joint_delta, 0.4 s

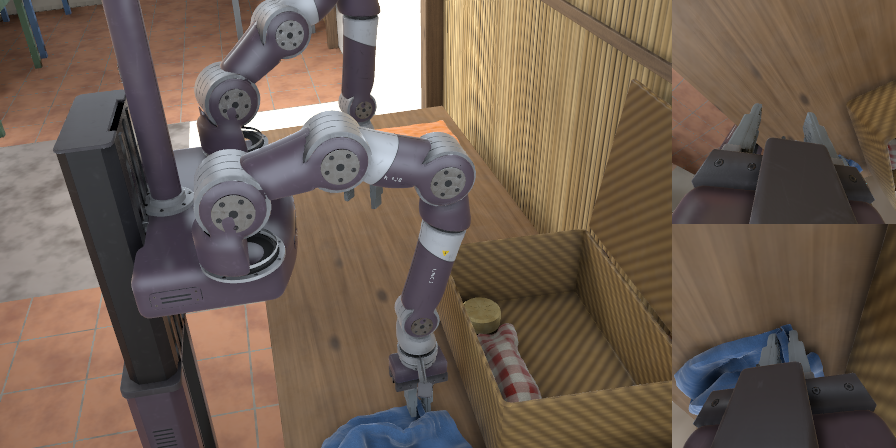R joints -1 74 23 98 0 -15 -93, 330 -183 13, 0 0 -100, 100 7 0, 16. L joints 15 49 -4 141 -2 -5 34, 316 255 210, -1 -1 -100, 72 -69 0, 61. Torso joints 893. Base. Camera 120 -1064 1011, 8 83 -54, 99 -15 -8

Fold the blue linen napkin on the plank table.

R499504503500500493501492 L500499500500500501500500 B500500500
